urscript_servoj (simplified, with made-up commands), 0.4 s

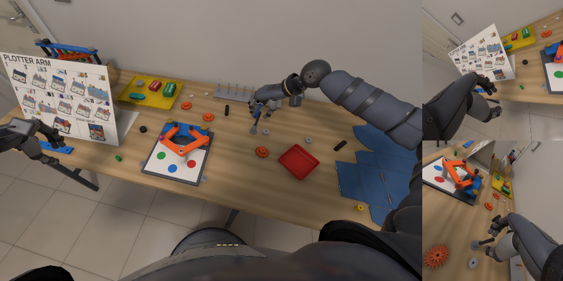R joints 55 61 -59 100 87 -58 -22, 538 -253 913, 0 0 -100, 60 80 0, 28, tips 15 26 124, 24 68 125, 7 68 126, -10 40 66, -21 39 59. L joints -3 67 20 142 -123 95 -132, 391 350 1019, 0 0 -100, -98 -18 0, 34, tips 15 -22 125, 24 -71 126, 6 -72 126, -10 -41 66, -21 -39 59. Torso joints 694. Base. Camera 121 -10 1393, 55 -8 -83, -14 -99 0
right: servoj([0.9566, 1.0560, -1.0235, 1.7406, 1.5187, -1.0118, -0.3923])
right: rq_move(181)
right: set_thumb([0.015, 0.026, 0.124])
right: set_index([0.024, 0.068, 0.125])
right: set_middle([0.007, 0.068, 0.126])
right: set_ring([-0.010, 0.040, 0.066])
right: set_little([-0.021, 0.039, 0.059])
left: servoj([-0.0555, 1.1626, 0.3483, 2.4755, -2.1433, 1.6560, -2.3110])
left: rq_move(164)
left: set_thumb([0.015, -0.022, 0.125])
left: set_index([0.024, -0.071, 0.126])
left: set_middle([0.006, -0.072, 0.126])
left: set_ring([-0.010, -0.041, 0.066])
left: set_little([-0.021, -0.039, 0.059])
set_torso([0.694])
set_base([0.000, 0.000, 0.0000])

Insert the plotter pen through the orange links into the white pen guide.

right: servoj([0.9525, 1.0559, -1.0243, 1.7402, 1.5156, -1.0063, -0.3935])
right: rq_move(206)
right: set_thumb([0.015, 0.031, 0.124])
right: set_index([0.024, 0.063, 0.125])
right: set_middle([0.006, 0.062, 0.126])
left: rq_move(163)
left: set_index([0.023, -0.071, 0.126])
left: set_ring([-0.010, -0.041, 0.065])
left: set_little([-0.022, -0.039, 0.059])
